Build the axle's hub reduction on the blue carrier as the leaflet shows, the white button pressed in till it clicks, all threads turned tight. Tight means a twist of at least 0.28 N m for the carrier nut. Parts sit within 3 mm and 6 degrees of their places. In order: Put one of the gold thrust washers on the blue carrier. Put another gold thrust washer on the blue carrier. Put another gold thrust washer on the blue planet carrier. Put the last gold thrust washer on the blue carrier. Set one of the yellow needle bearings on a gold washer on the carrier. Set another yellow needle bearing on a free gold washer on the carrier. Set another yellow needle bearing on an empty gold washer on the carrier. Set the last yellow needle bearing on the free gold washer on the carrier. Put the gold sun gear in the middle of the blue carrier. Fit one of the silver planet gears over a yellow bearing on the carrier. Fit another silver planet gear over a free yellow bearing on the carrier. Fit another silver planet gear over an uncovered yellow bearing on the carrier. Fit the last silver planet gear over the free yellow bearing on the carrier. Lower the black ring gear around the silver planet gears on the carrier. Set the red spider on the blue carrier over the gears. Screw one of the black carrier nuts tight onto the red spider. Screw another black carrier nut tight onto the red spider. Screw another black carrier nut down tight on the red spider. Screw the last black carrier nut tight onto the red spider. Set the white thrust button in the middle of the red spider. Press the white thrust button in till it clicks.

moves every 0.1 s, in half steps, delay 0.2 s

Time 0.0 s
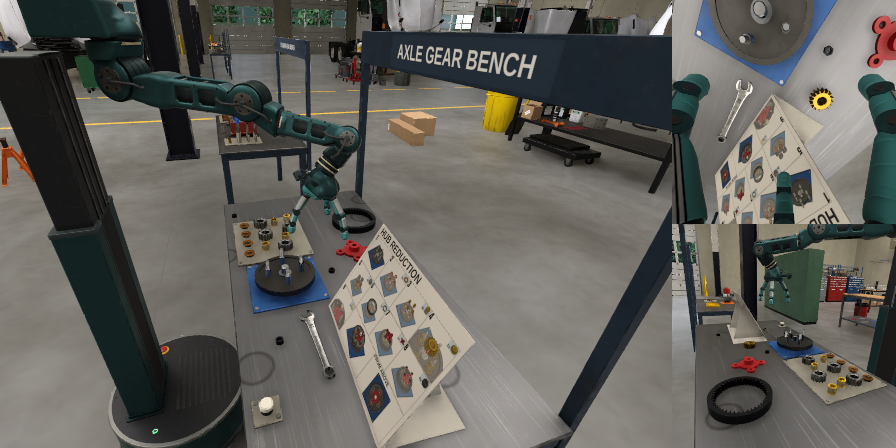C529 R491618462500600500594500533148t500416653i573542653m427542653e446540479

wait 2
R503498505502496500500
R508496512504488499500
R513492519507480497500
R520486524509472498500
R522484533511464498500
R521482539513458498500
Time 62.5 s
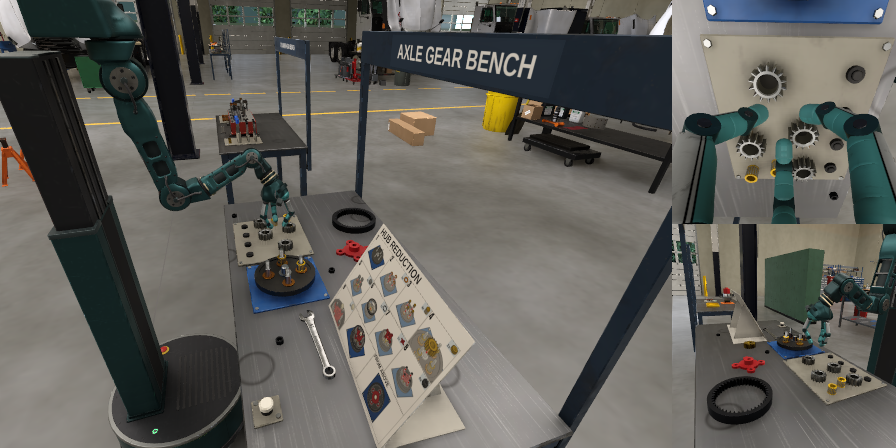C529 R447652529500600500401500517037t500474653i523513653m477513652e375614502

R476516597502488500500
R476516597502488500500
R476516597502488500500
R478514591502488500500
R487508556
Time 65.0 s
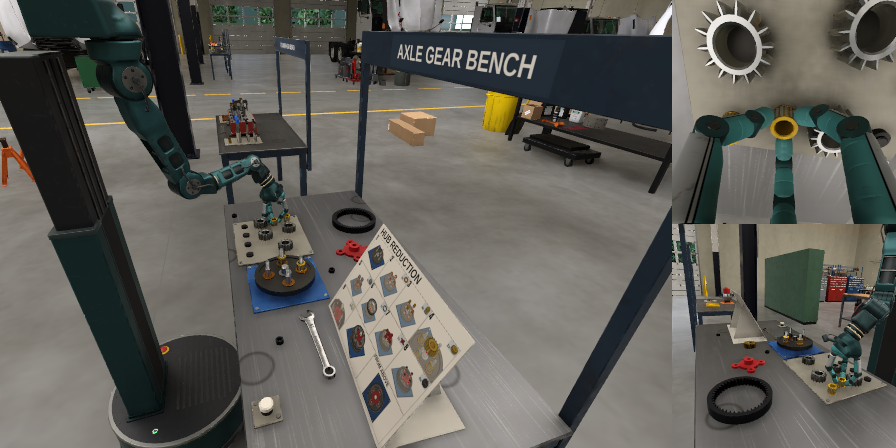C529 R438670566500600500400500502025t500480653i518510653m481511653e379611515

Rt500513493i483490490m516491491
Rt500517491i479488487m520488488
Rt500516492
Rt500511495i486492492m513492493
Ri486492493
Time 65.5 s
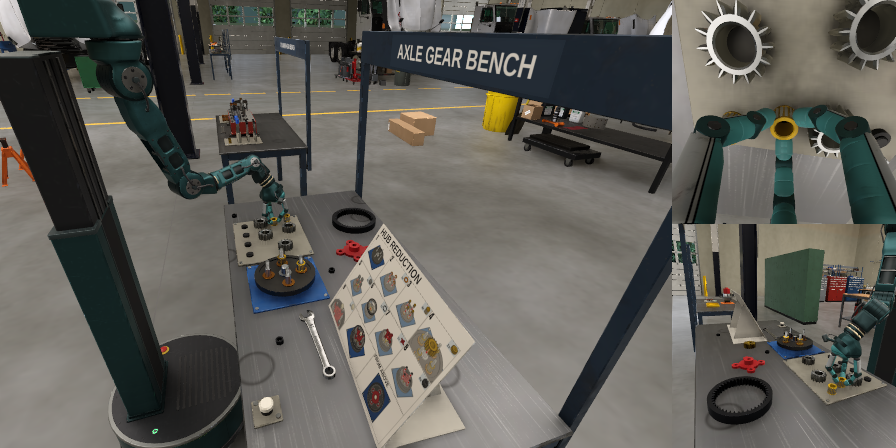C529 R438670566500600500400500502022t500482652i516509652m483510652e379611515

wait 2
R501474496
R502448490
R505444464500504500500
R507454434498510502500
R507466412498512502500i485491492m514492493
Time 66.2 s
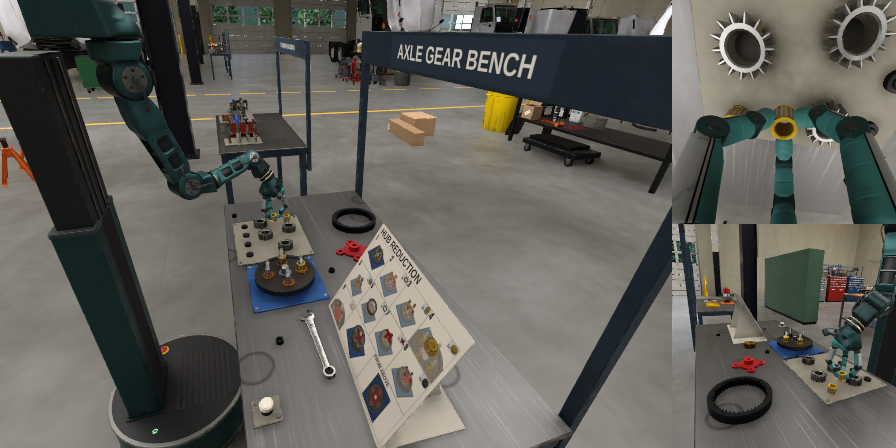C529 R439662563500600501400500503022t500482652i516510652m483510652e378612513

R511474404500514500500t500513494i483490491m516491492
R512478400500514500500t500515493i481489489m518490490
R512478400500514500500i480488488m519489489
R510478400498516500500
R510478400498516500500
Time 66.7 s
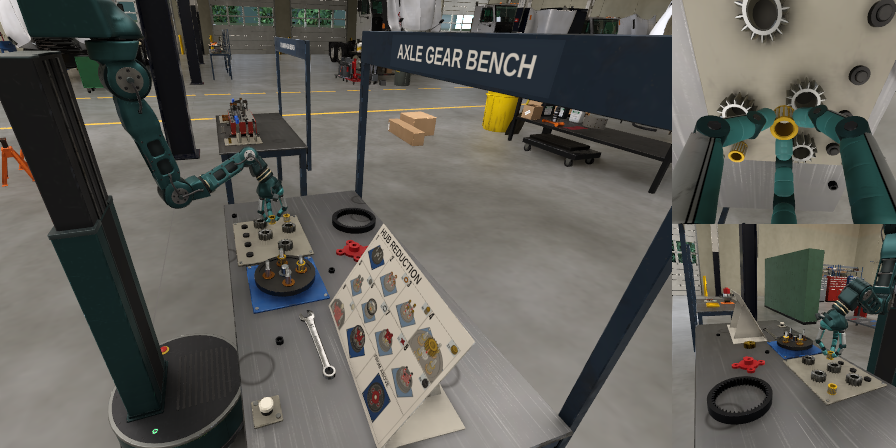C529 R441655540500600501401500514022t500482652i516509652m483510652e374614504

R512478400498514500500
R512478400498514500500t500513494i483490491m516491492
R512478400498514500500t500511495i485491492m514492493
R512478400500514500500i486492492m513493493
R511480402500514500500
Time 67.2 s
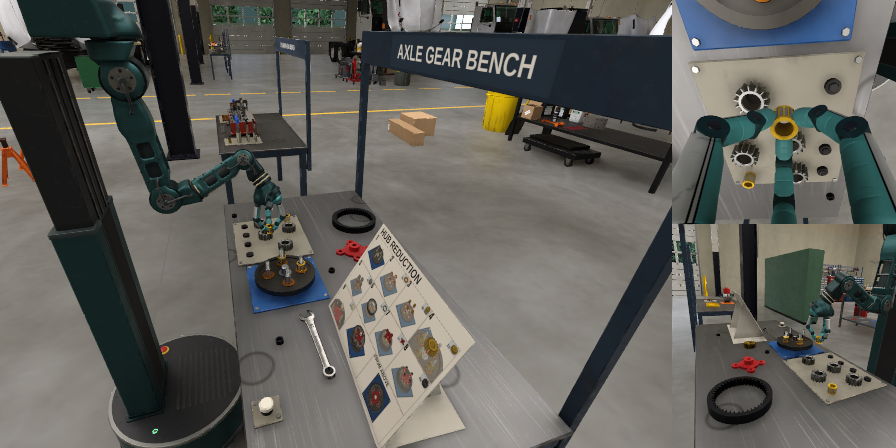C529 R444648510500600500404500529022t500482652i516509652m483510652e369615497

R512482400498516500500i485491492m514492493
R512486400498516500500i486492492
R512492398498514500500i485491492
R512496398498514502500t500513494i483490491m516491492
R511498404498514500500t500511495i486492492m513492493
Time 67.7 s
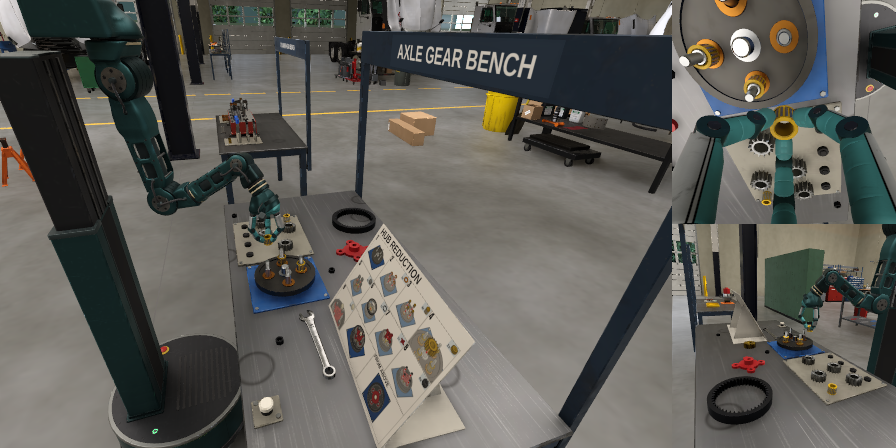C529 R448644483500600501409500542022t500482652i516509652m483510652e372615494

R506500440t500512494i484491491m515491492
Rt500514493i482490490m517490491
Rt500512494i484491491m515491492
Rt500511496i486492493m513493494
hold
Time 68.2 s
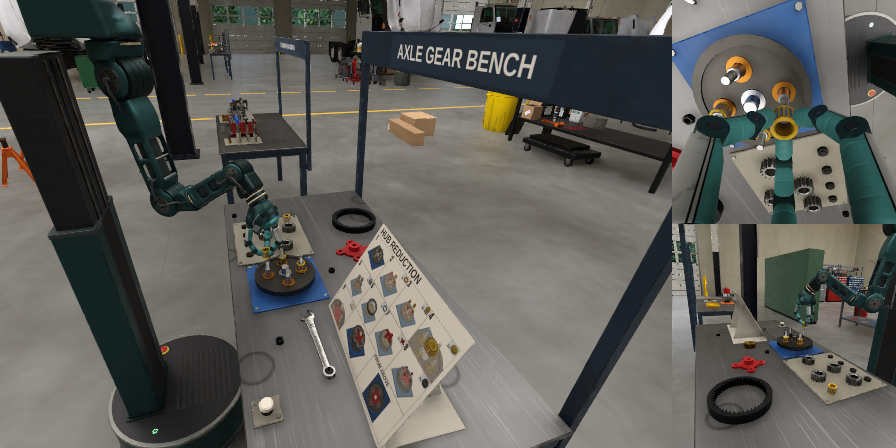C529 R449644469500600500412500548022t500482652i516509652m483510652e375614492

Rt500511495
R500514498
R501538496
R500550498
R500546500500502500500
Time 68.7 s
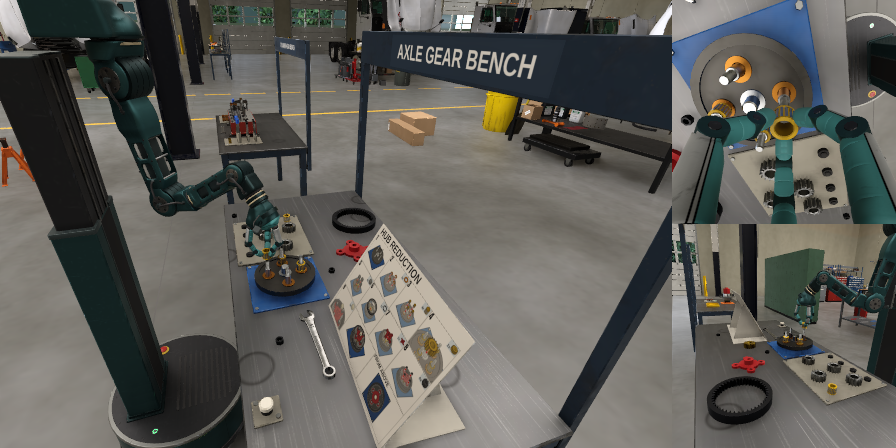C529 R449648469500600500412500547022t500482652i516509652m482510652e373614492

R500540500m514492493
R500534500500500500500
R500530500
R500528500
R500520502t500506498i493496497m507496497
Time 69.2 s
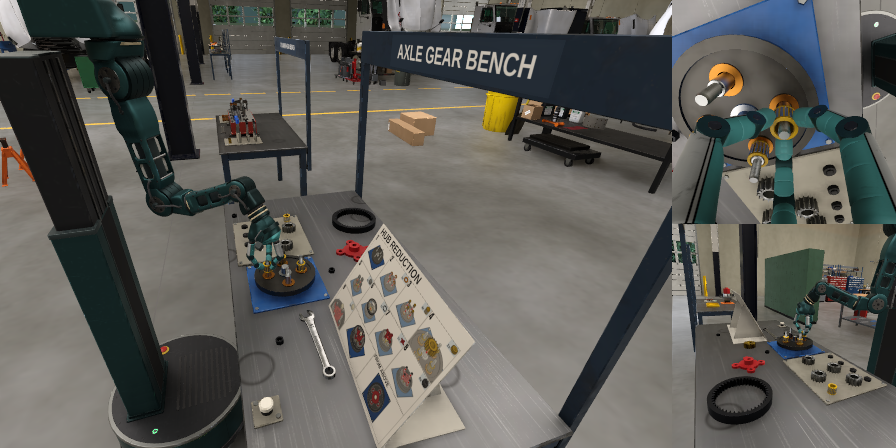C529 R449658469500600500412500548022t500482652i516509652m483510652e371615492

R500510502t500501500i499500500m501500500
Rt500499500i501500500m499500500
R500500500t500498500i501501500m499501500
Rt500498499i501501499m498501499
Rt500498499i502501499m498501499
Rt500495500i505503500m495503500
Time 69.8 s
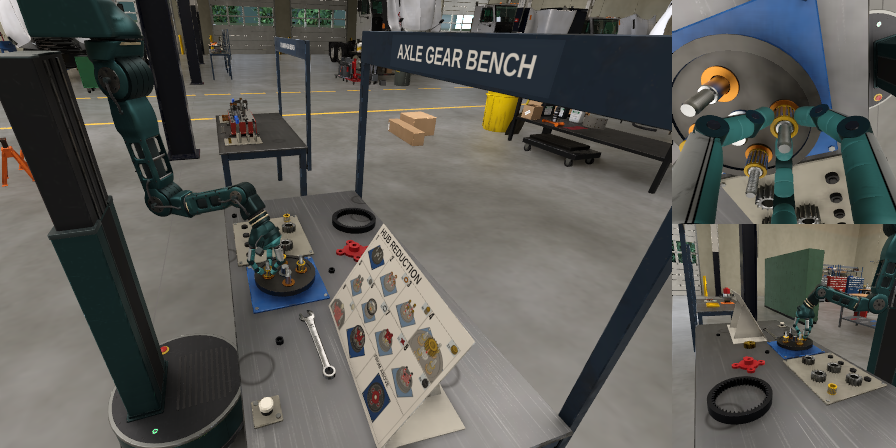C529 R449661469500600500412500548027t500479653i518511653m481511652e370615493

Rt500495500m496502500
Rm498501501
hold
hold
hold
hold
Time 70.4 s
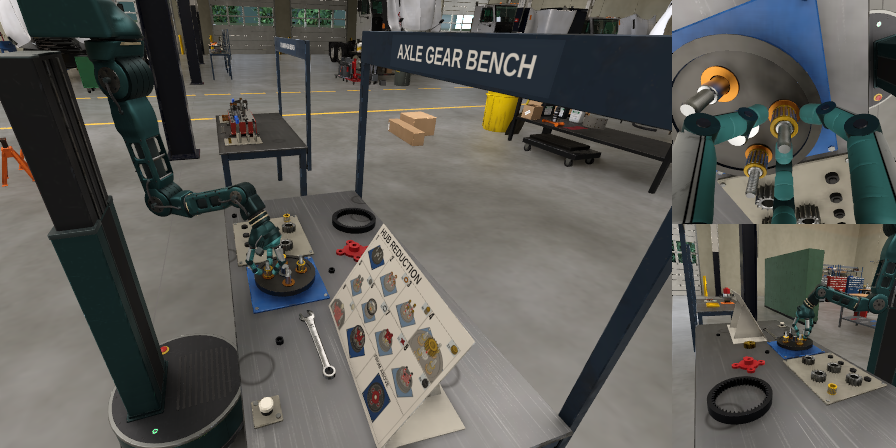C529 R449661469500600500412500548037t500474652i523513653m477513652e370615493

hold
R500466502
R499436506
R500432531
R500446561
R500470590
R501490606
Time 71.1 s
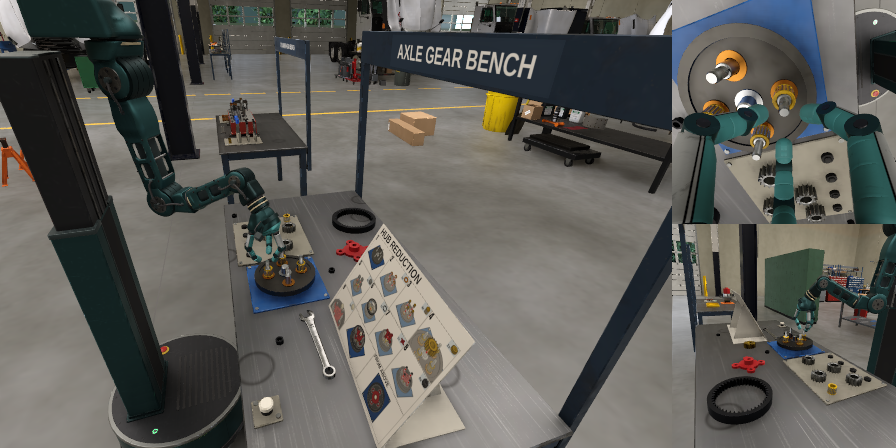C529 R449648476500600500412500548037t500474652i523513653m477513652e372615493

R500502612
R502504613
R500508612
R500512612
R500516612
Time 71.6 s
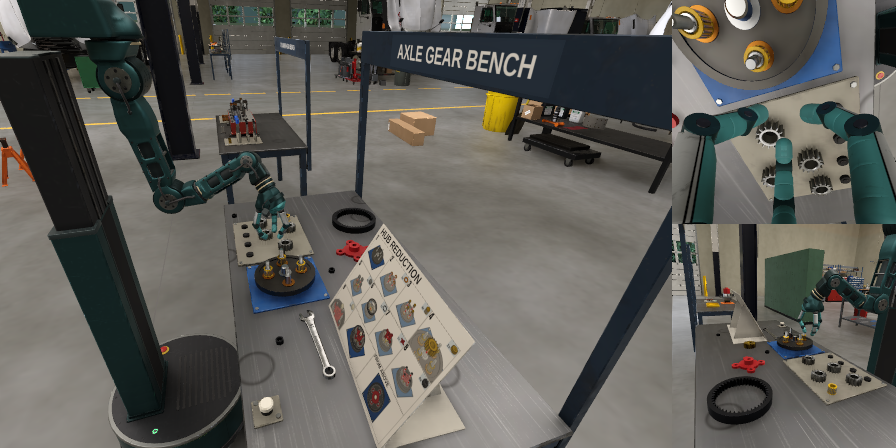C529 R449648503500600499412501548037t500474652i523513653m477513652e373614497

R500516612
R500516612
R502516613
R502516613
R500516612
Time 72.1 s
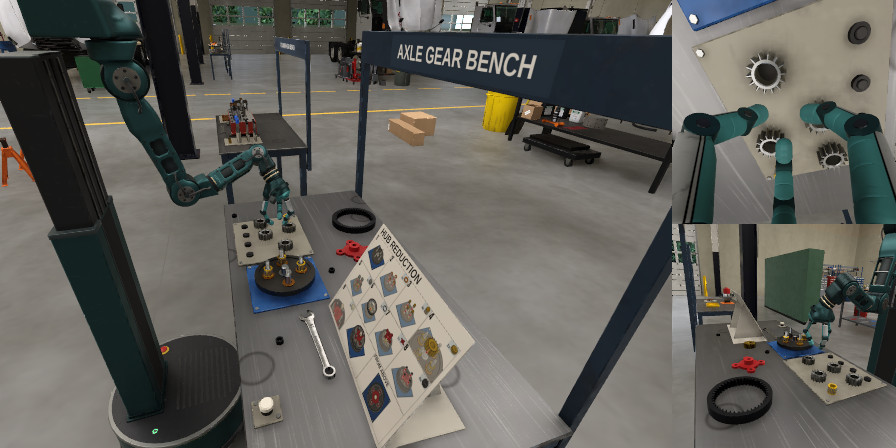C529 R449652533500600499412500548037t500474652i523513653m477513652e380613505

R500516610
R500516610
R500514612
R502514604
R500508563
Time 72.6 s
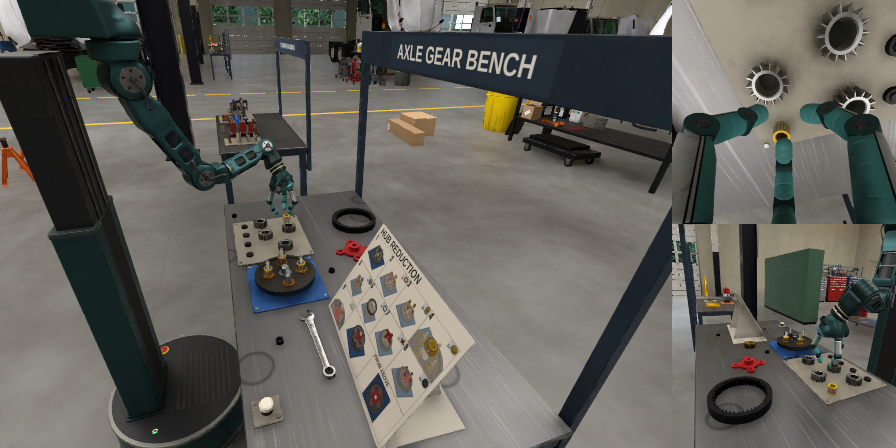C529 R449657567500600499412500548037t500474652i523513653m477513652e390604526

R500502522
hold
hold
hold
hold
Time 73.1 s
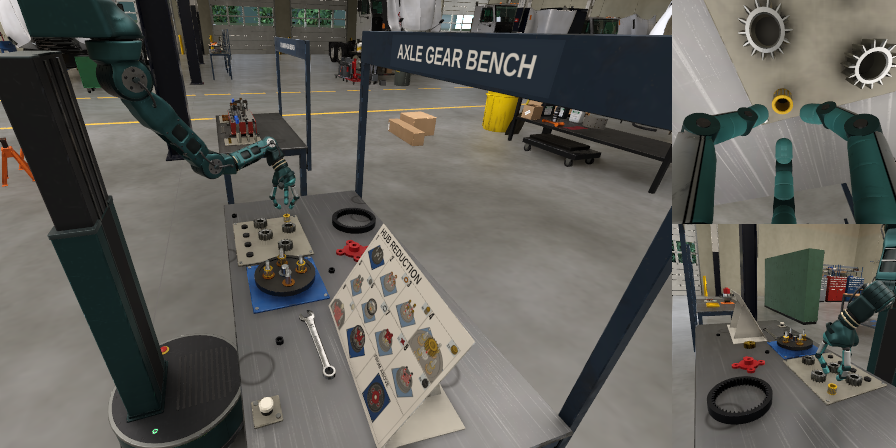C529 R449658575500600500412500548037t500474652i523513653m477513652e392600532

R500502500
hold
R500502498
hold
hold
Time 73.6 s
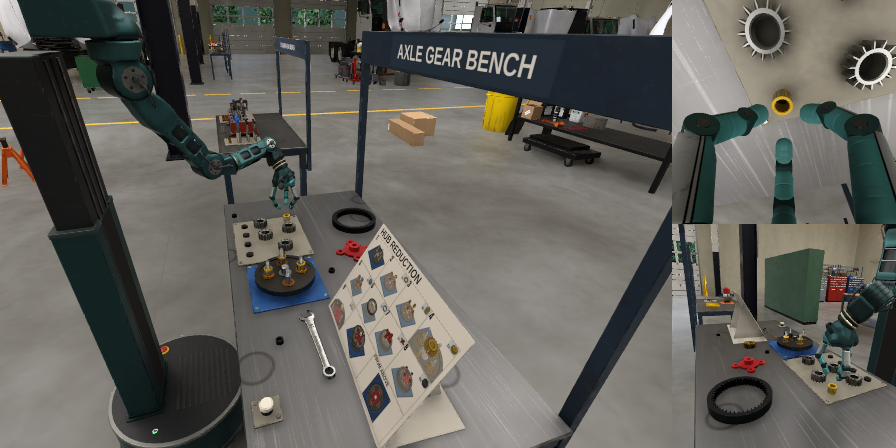C529 R449658575500600500412500548037t500474652i523513653m477513652e392600532

hold
R502532502
R504564503
R504562501
R502540500
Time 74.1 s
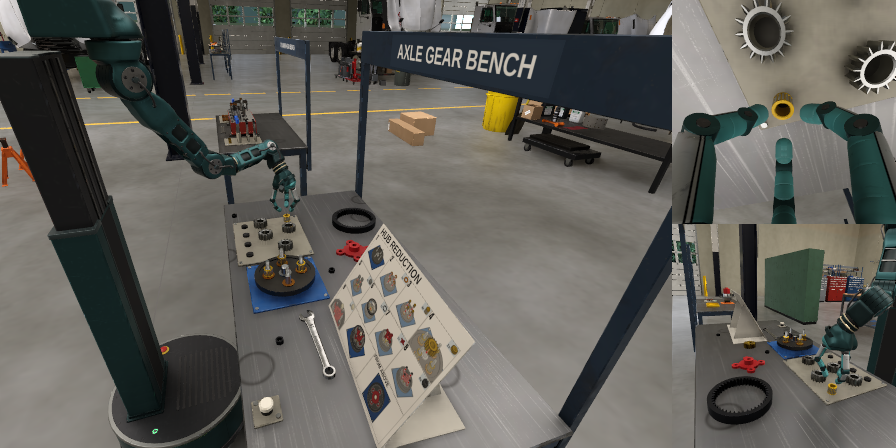C529 R450663575500600500412500548037t500474652i523513653m477513652e392600532

R500520500
hold
hold
Rt500502500i497499500m502499500
Rt500504500i496497500m504498500
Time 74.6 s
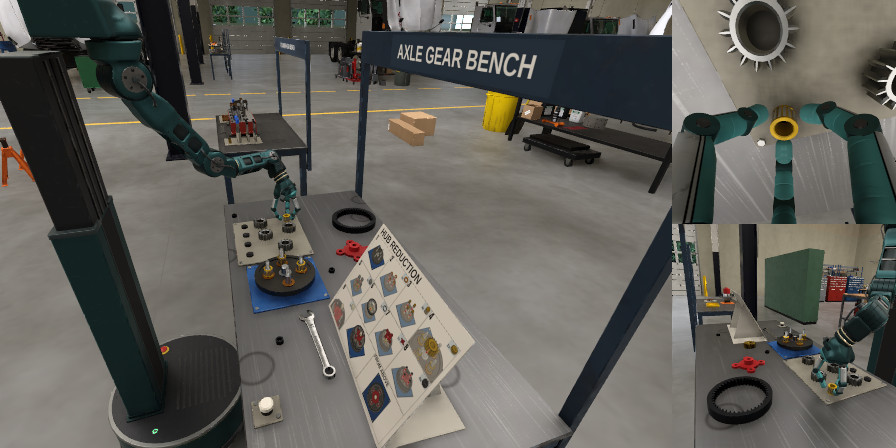C529 R450671575500600500412500548037t500474652i523513653m477513652e394599533

Rm504498500
Rt500504500i495497500m504497500
Rt500504500i495497500m504497500
Rt500504500m504497500
Rt500499500i499499499m501499499
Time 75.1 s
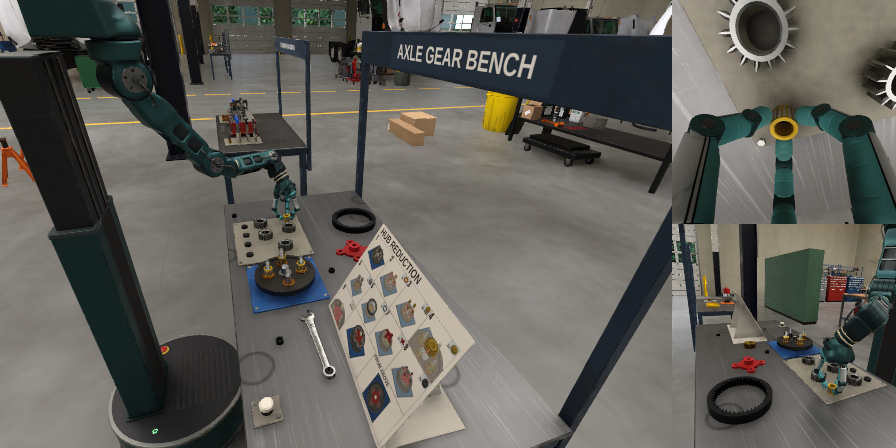C529 R450671575500600500412500548027t500478652i518511653m481511653e394599533

Rt500505498i492495496m508495496
R502500500t500511495i484491491m516491491
Rt500516492i479488488m520488488
hold
hold
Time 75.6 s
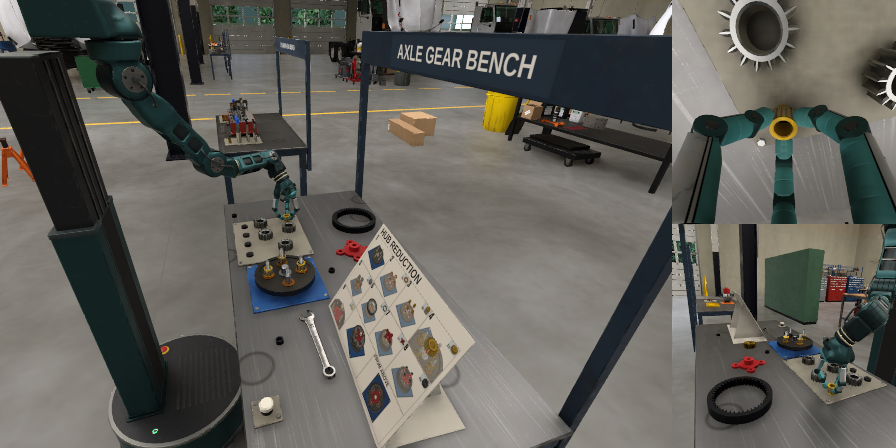C529 R450671575500600500412500548022t500480652i516509652m484510652e394599533

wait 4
R498498500
hold
hold
hold
R501472496
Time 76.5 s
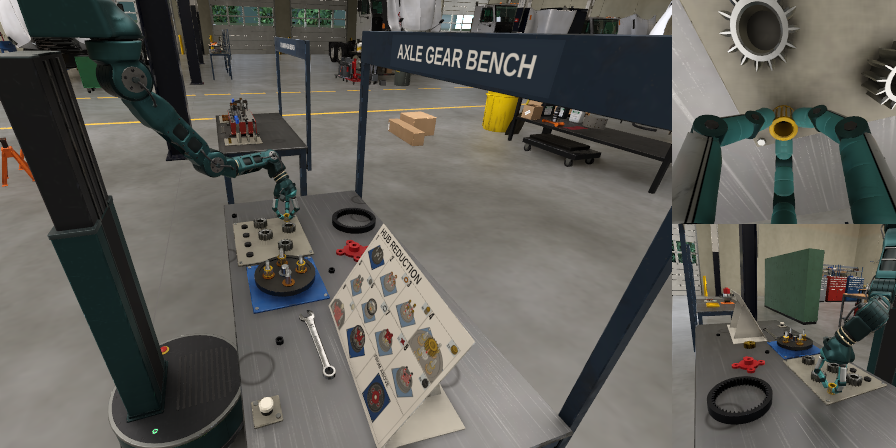C529 R450670575500600500412500548022t500481651i516509652m484509652e394599533

R503448486
R507446456
R510458420
R512468400
R513474394
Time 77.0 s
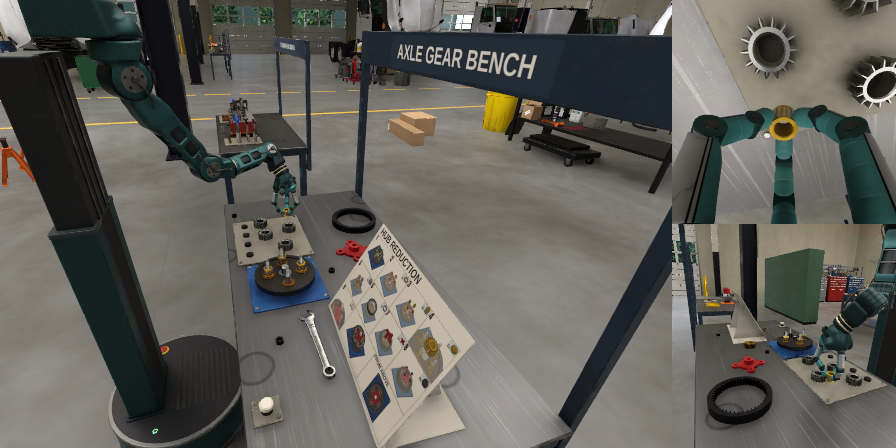C529 R451660566500600500412500548022t500481651i516509652m484509652e391604526

R515476397
R514476399
R515476397
R515476397
R515476397
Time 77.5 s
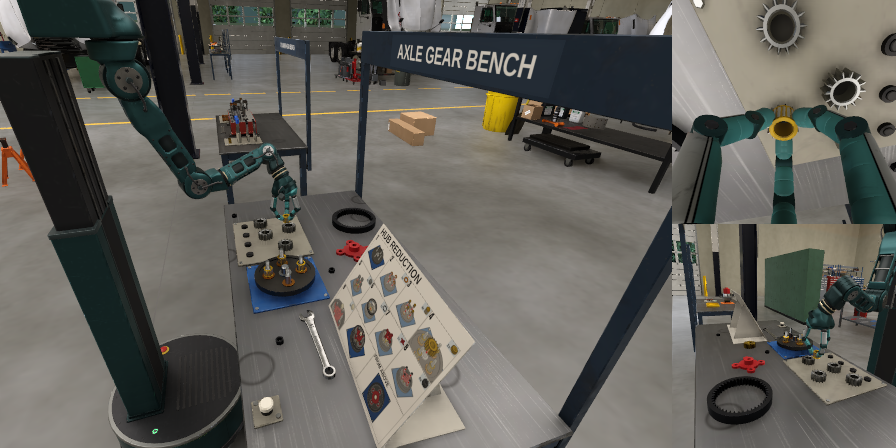C529 R455653538500600500412500548022t500481651i516509652m484509652e386610510

R515476397
R515476397
R515478397
R515480395
R515484395
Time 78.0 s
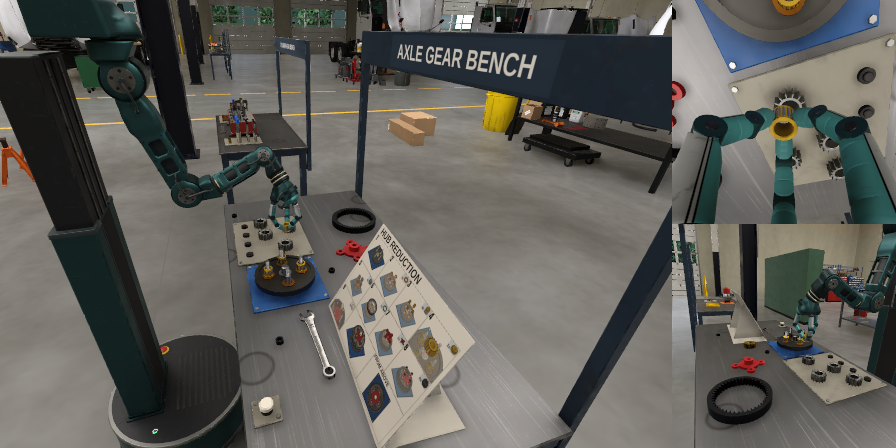C529 R459647512500600501412500548022t500481651i516509652m484509652e384612502

R515488395
R515492395
R515498393
R515500393
R513500394
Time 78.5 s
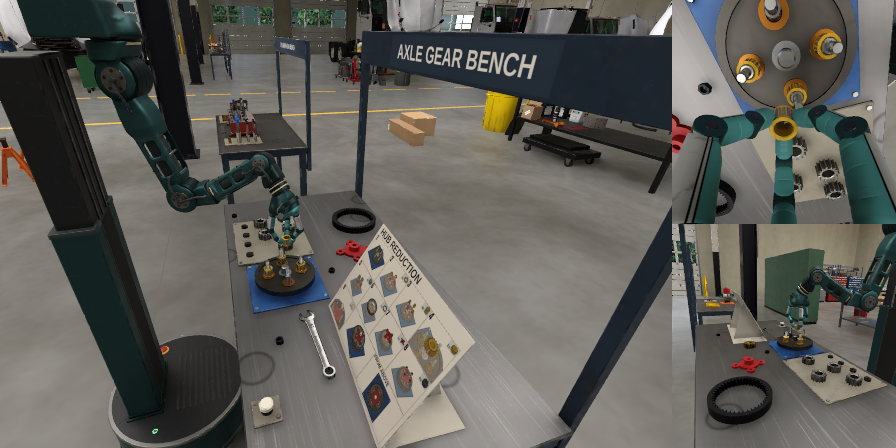C529 R463644484500600500412500548022t500481651i516509652m484509652e386612495

R514498401
R508500438
R502500480
hold
hold
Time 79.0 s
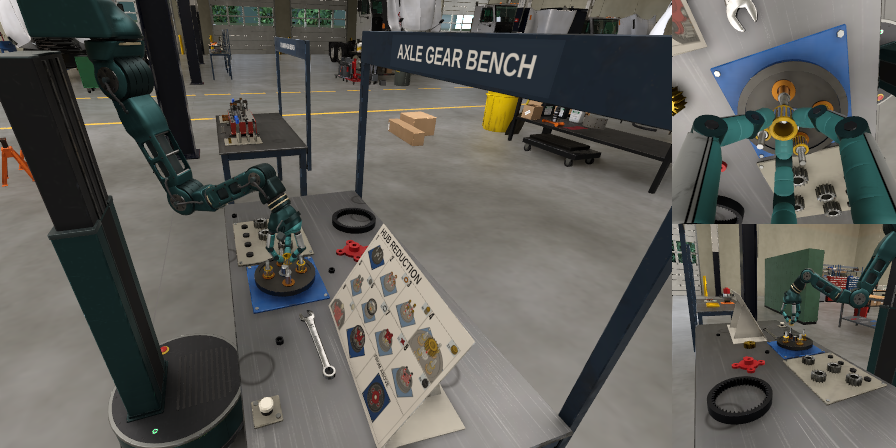C529 R466644461500600501412500548022t500481651i516509652m484509652e391610486

hold
R500526500
R500550498
R498554500
R500544500
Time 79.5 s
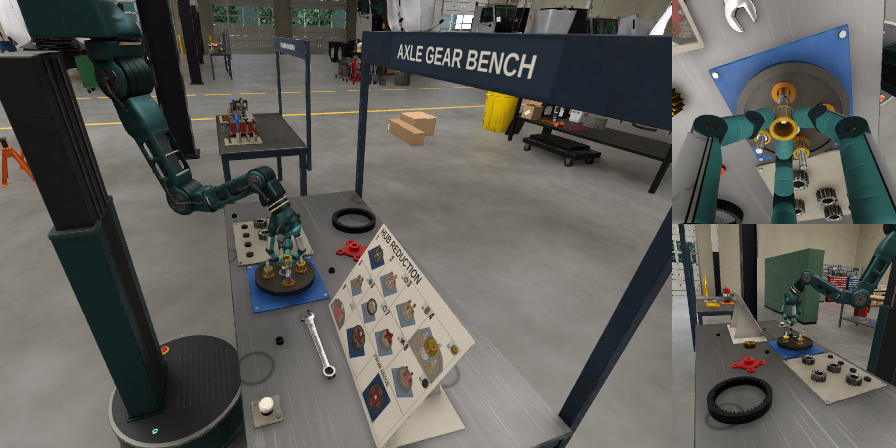C529 R465650461500600500412500548022t500481651i516509652m484509652e389610487

R500536502
R500532502
R500530502
R500528502t500511495i485491492m514491492
R500516502t500504499i495497498m505497498
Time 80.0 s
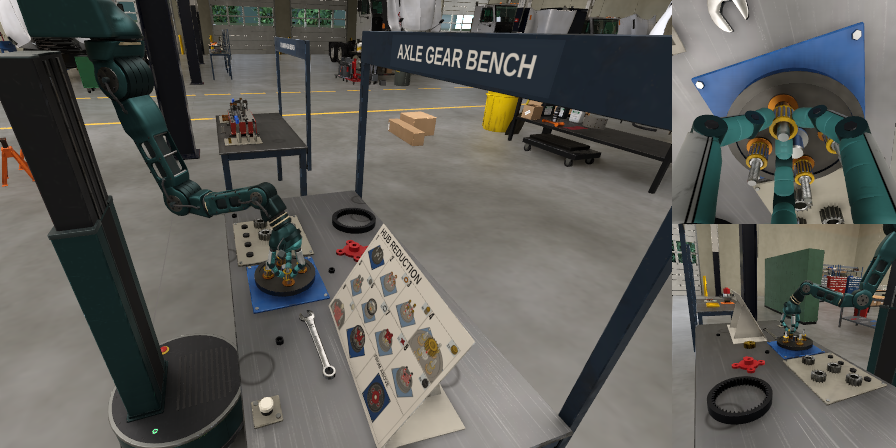C529 R465660461500600500412500548022t500481651i516509652m484509652e387611487

Rt500499500i501500500m499500500
Rt500499500m499501500
R500500500t500498500i501501500m498501500
Ri502501500m498501500
Rt500496500i503502500m497502500
hold
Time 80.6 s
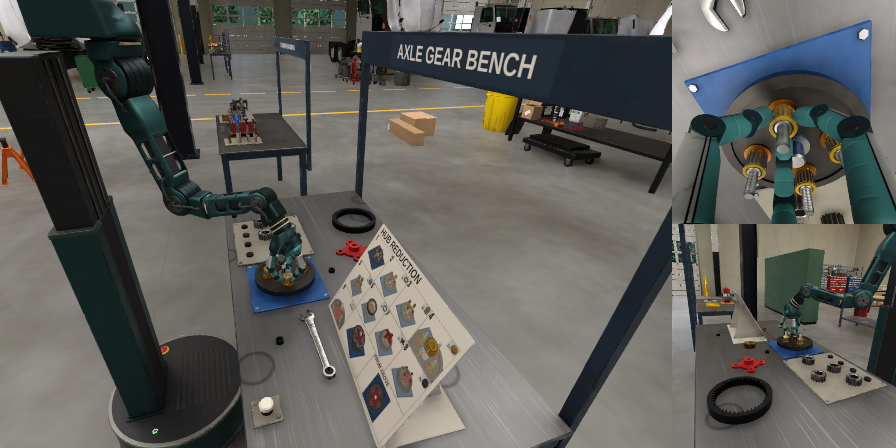C529 R465662461500600500412500548027t500478652i518510653m482511652e387611488

Rt500498500i504502500m497502500
Rt500499500
Rm498501500
Rt500499500
hold
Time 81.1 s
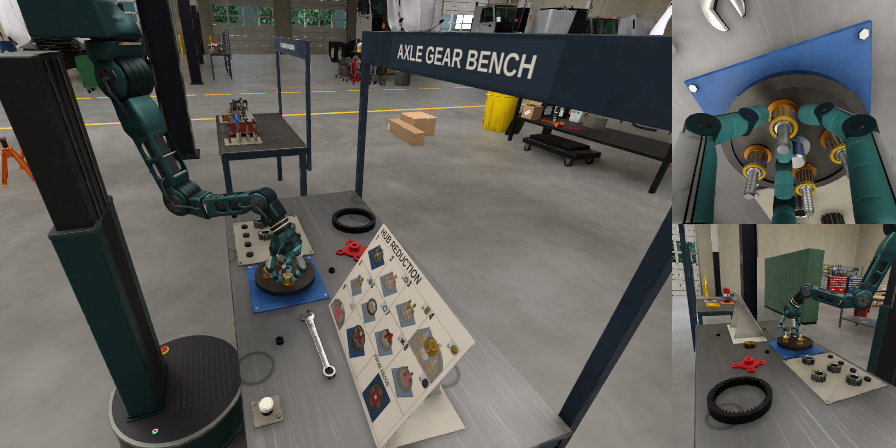C529 R465662461500600500412500548035t500474652i523513653m478513652e387611488

hold
R500472500
R500444500t500497500i503502500m497502500
R497438495500506500500t500491500i508504500m492504500
R494450491500514500500t500486500i512507500m488507500
R494470491500528502500t500485500i513507500m487508500
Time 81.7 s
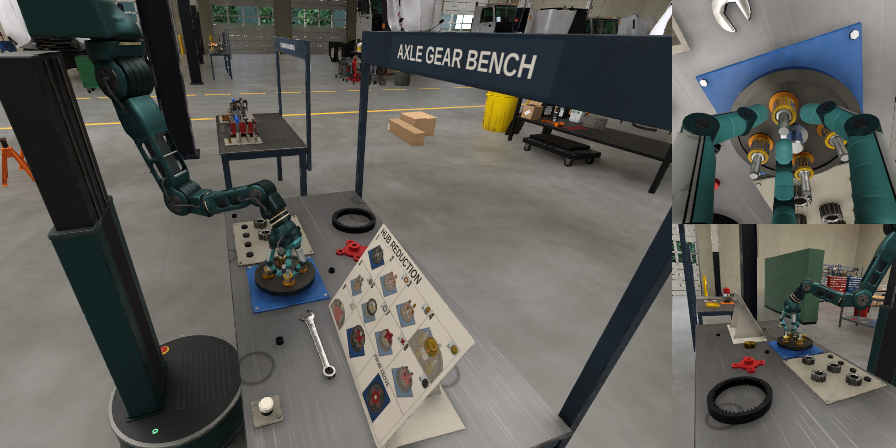C529 R465653461501600500413501549043t500470652i526515653m475515652e388611487

R496486491500542502500
R499494494500550500500
R499496496500552500500
R497496495500550500500
R495496493500550500500
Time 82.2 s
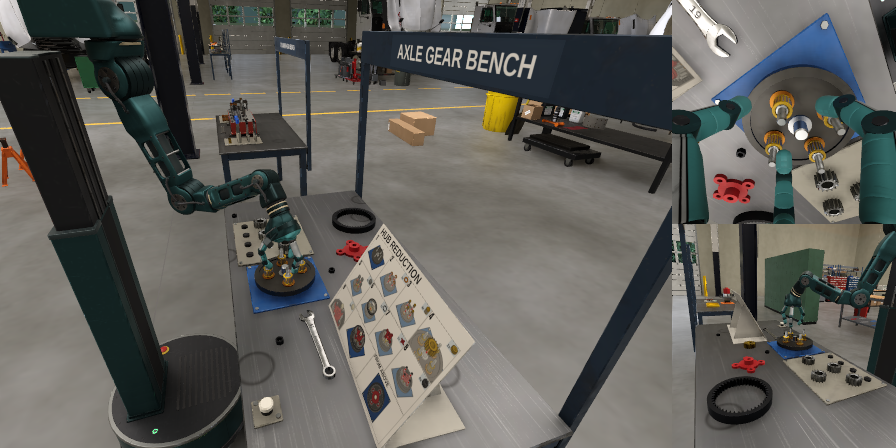C529 R464648459500600500434500575072t500456652i538522653m462522652e391610487

R498496491500550500500
R496498491500550502500
R496500491500550502500
R495500493500548500500
R499498496500530500500
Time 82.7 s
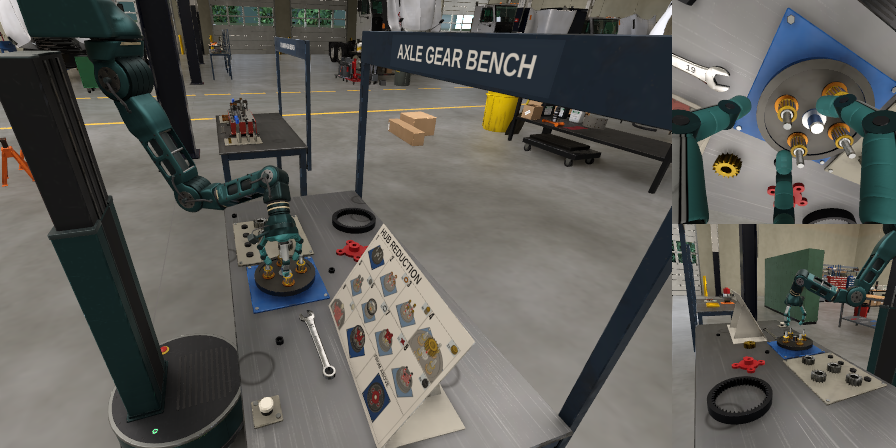C529 R463647456500600500480500598072t500455652i538522653m462522652e397607487

hold
R500500500
hold
B501500500
B507500500
B519500500
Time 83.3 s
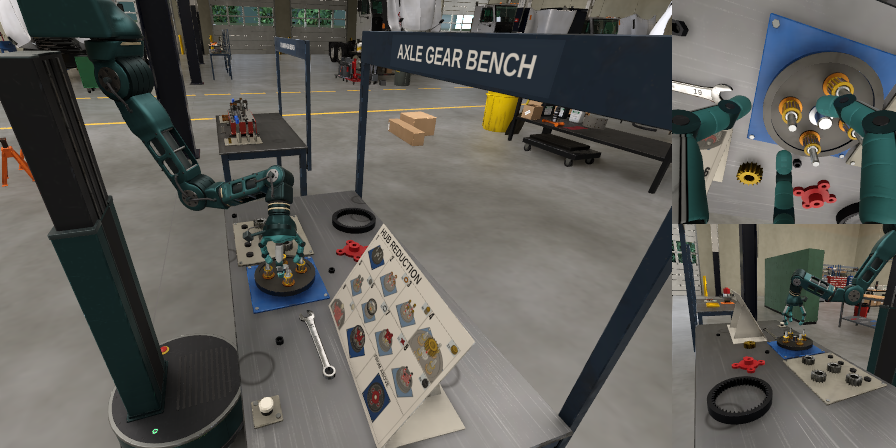C529 R463647456500600500493500600072t500455652i538522653m462522652e399606487

B532500500
B544500500
B554500500
B560500500
B563500500
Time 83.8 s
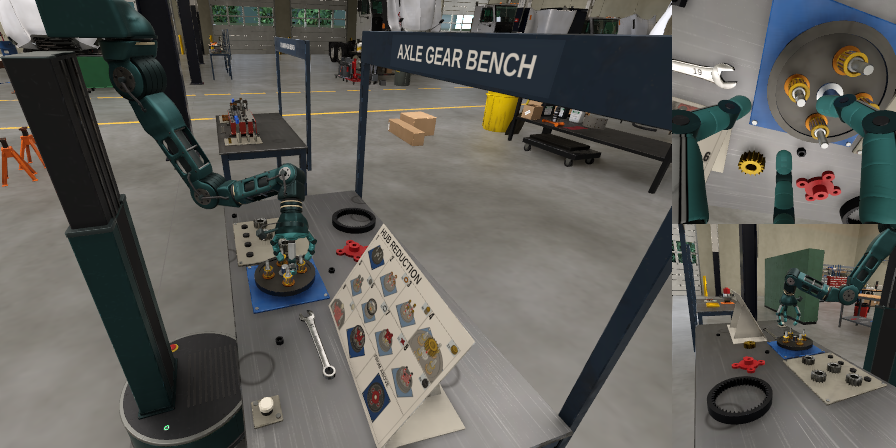C529 R477647461500600500493500600072t500455652i538522653m462522652e417606493

B562500500
B558500500
B551500500
B542500500
B530500500
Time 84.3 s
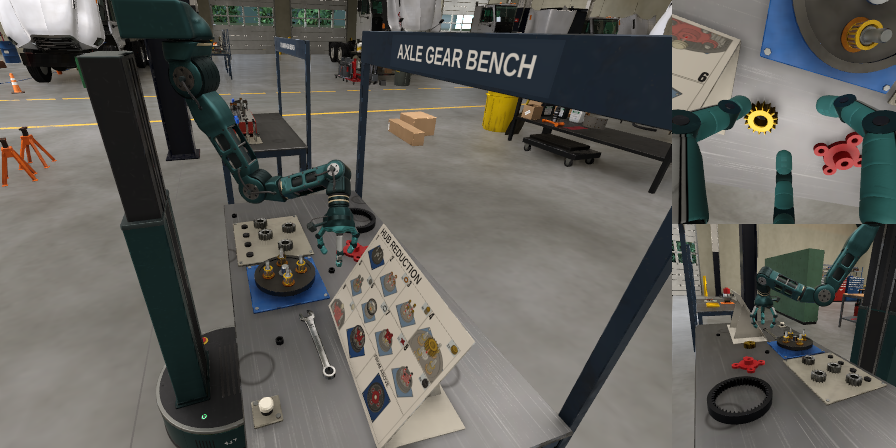C529 R509647472500600500493500600072t500455652i538522653m462522652e447606503

B517500500
hold
hold
hold
hold
